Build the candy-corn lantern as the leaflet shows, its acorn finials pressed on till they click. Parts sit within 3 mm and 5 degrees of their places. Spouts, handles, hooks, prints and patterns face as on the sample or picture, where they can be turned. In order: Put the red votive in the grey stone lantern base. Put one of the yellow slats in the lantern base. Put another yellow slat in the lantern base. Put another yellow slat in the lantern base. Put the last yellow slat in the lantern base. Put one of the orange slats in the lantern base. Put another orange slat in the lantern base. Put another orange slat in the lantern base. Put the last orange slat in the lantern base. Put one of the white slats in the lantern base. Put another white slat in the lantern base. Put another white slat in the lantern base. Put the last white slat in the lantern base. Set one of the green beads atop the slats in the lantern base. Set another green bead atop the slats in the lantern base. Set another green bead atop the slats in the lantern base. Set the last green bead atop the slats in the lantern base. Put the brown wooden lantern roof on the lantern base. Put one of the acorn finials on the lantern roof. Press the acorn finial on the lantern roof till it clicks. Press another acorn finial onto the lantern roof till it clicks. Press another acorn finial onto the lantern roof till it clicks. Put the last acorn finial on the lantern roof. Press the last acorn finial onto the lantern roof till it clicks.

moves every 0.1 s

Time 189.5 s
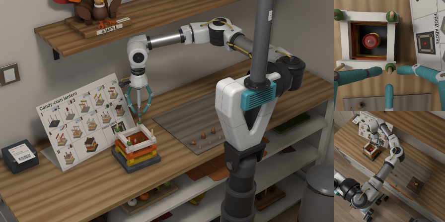C535 R470822709500600500495500600029t500479699i518510699m482510699e556736732

R547500506502500503500t500501500i498499500m502499500
R563502508502500505500t500498501i502501501m497501501
R574505509502500505500m495503501
R579507509502500505500e577493529
R581509509503500505500
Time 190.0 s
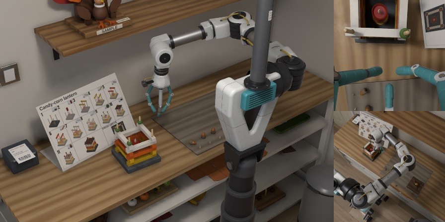C535 R494823713493600503495496600028t500479700i517510700m482510699e580734744

R581511508503499505500
R581514507503499505500
R580515508502500505500
R579517508502500505500
R579519508503500505500
